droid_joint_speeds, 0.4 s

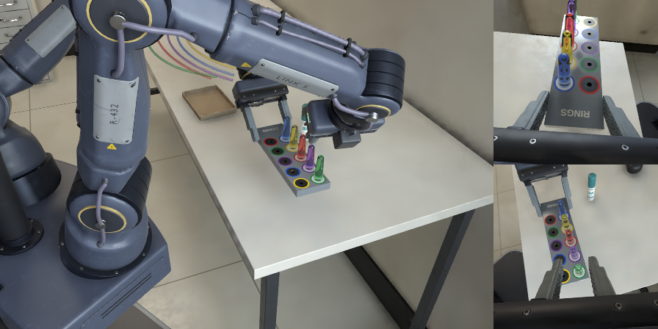R joints 52 -1 5 101 28 72 74, 365 -403 215, 43 47 -77, 74 -68 0, 33. L joints -26 66 12 61 24 64 82, 450 -237 109, -40 -65 -64, -86 52 0, 70. Torso joints 445. Base. Camera -231 -691 651, 63 48 -61, 61 -79 0

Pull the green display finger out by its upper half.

[-0.01, 0.02, 0.01, -0.02, 0.00, -0.01, 0.02, 0.70, -0.01, -0.02, 0.00, -0.02, 0.00, 0.02, 0.02, 0.46, 0.000, 0.000, 0.000, 0.000]
